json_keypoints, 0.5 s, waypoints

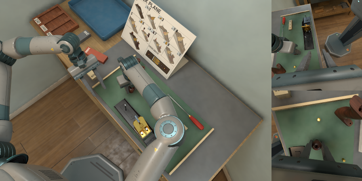R 662 46 32, 0 -1 -100, 87 -50 0, 38. L 524 139 165, -15 -51 -85, -96 28 0, 50. Base. Camera 324 -221 1012, 32 23 -92, 57 -82 0
{"right": {"points": [661.6, 46.7, 152.5, 636.2, 60.7, 32.4, 686.8, 31.5, 32.5]}, "left": {"points": [541.8, 200.1, 266.4, 490.2, 149.1, 164.6, 557.4, 129.2, 164.6]}, "base": [0.0, 0.0, 0.000]}

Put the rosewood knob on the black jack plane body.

{"right": {"points": [661.2, 44.0, 170.5, 640.0, 55.4, 50.4, 682.0, 31.2, 50.5]}, "left": {"points": [541.6, 200.2, 266.7, 490.0, 149.4, 164.9, 557.2, 129.5, 164.8]}, "base": [0.5, -0.2, 0.000]}
